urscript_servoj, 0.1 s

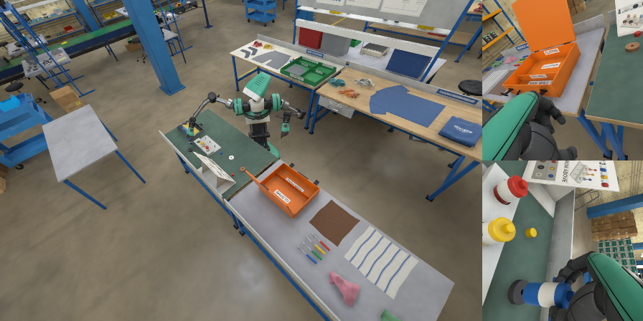R joints 61 125 -77 86 138 -27 -78, 299 -776 147, 10 -53 -84, 99 17 1, 31, tips 15 23 124, 24 68 126, 7 68 125, -10 43 56, -22 42 51. L joints 33 59 -4 136 63 -85 39, 450 203 183, 6 -19 -98, -98 19 -9, 23, tips 15 -21 124, 15 -73 125, 6 -43 74, -10 -40 66, -21 -39 60. Torso joints 196. Base. Camera 1903 -119 1656, -63 -6 -78, 5 99 -12
servoj([1.0701, 2.1819, -1.3434, 1.4978, 2.4139, -0.4752, -1.3641]) # right
rq_move(174) # right
set_thumb([0.015, 0.023, 0.124]) # right
set_index([0.024, 0.068, 0.126]) # right
set_middle([0.007, 0.068, 0.125]) # right
set_ring([-0.010, 0.043, 0.056]) # right
set_little([-0.022, 0.042, 0.051]) # right
servoj([0.5715, 1.0262, -0.0773, 2.3821, 1.1039, -1.4865, 0.6720]) # left
rq_move(195) # left
set_thumb([0.015, -0.021, 0.124]) # left
set_index([0.015, -0.073, 0.125]) # left
set_middle([0.006, -0.043, 0.074]) # left
set_ring([-0.010, -0.040, 0.066]) # left
set_little([-0.021, -0.039, 0.060]) # left
set_torso([0.196])
set_base([0.000, 0.000, 0.0000])

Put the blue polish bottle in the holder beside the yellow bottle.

servoj([1.0649, 2.2261, -1.3603, 1.5478, 2.4105, -0.4459, -1.3360]) # right
rq_move(213) # right
set_thumb([0.015, 0.040, 0.120]) # right
set_index([0.023, 0.058, 0.123]) # right
set_middle([0.006, 0.060, 0.122]) # right
servoj([0.5700, 1.0266, -0.0758, 2.3825, 1.1042, -1.4860, 0.6717]) # left
rq_move(196) # left
set_thumb([0.015, -0.020, 0.124]) # left
set_ring([-0.010, -0.040, 0.065]) # left
set_little([-0.021, -0.039, 0.059]) # left
set_base([0.000, 0.000, 0.0004])
